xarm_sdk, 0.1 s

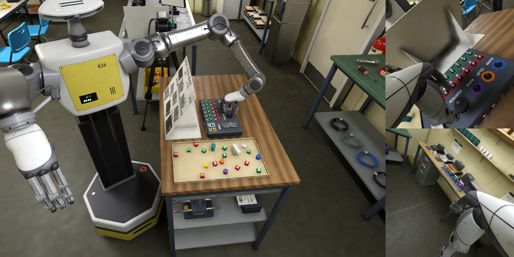R 606 -222 423, 0 0 -100, 100 0 0, 104, tips 9 -10 133, 25 112 135, 7 113 135, -11 113 131. L 330 604 81, 1 0 -100, 66 75 0, 31, tips 13 -17 134, 16 -81 136, 7 -47 78, -11 -43 70. Base. Camera 1033 -152 899, -59 43 -69, 57 82 3
right.set_servo_cartesian([605.6, -221.6, 423.3, -179.9, 0.1, 90.0])
right.set_gripper_position(850)
right.move_thumb(8.8, -10.0, 133.1)
right.move_index(24.9, 112.2, 134.9)
right.move_middle(6.5, 112.7, 135.3)
right.move_ring(-11.4, 113.1, 131.3)
left.set_servo_cartesian([330.4, 603.9, 80.7, 179.8, 0.3, 138.5])
left.set_gripper_position(255)
left.move_thumb(13.1, -16.9, 133.9)
left.move_index(16.5, -81.3, 135.5)
left.move_middle(6.5, -47.2, 77.7)
left.move_ring(-10.5, -43.1, 69.8)
base.move(0.0, 0.0, 0.0)

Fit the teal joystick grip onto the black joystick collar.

right.set_servo_cartesian([605.7, -221.8, 423.2, -179.9, 0.1, 90.0])
left.set_servo_cartesian([346.2, 577.8, 105.4, 180.0, 0.2, 138.5])
left.set_gripper_position(230)
left.move_thumb(14.1, -19.9, 133.9)
left.move_index(16.3, -80.3, 135.5)
left.move_middle(7.1, -47.3, 79.4)
left.move_ring(-10.5, -43.2, 70.5)
base.move(0.0, 0.2, 0.0)
